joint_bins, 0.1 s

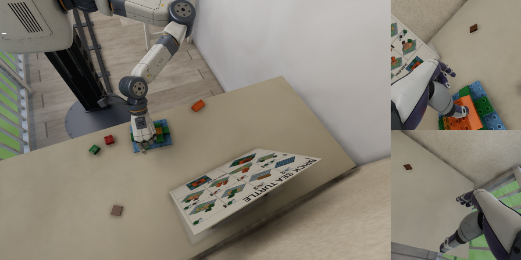R joints 97 35 -82 118 -116 92 -100, 513 -79 245, 0 0 -100, 100 0 0, 96, tips 15 -12 123, 21 106 124, 4 106 125, -13 107 122, -28 104 102. L joints 73 70 -89 115 46 -57 60, 533 305 58, 0 0 -100, -100 -1 0, 51, tips 14 -1 124, 15 -91 125, 6 -43 74, -10 -40 66, -22 -40 59. Torso joints 606. Base. Camera 853 348 738, -42 23 -88, 28 95 11

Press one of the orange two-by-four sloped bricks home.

128 128 128 128 128 128 128 255 128 128 128 128 128 128 128 128 128 128 128 128 128 128 128 130 128 125 128 128 129 129 128 128 127 128 128 128 128 128 128 128 128 128 128 128 128 128 128 128 128 128
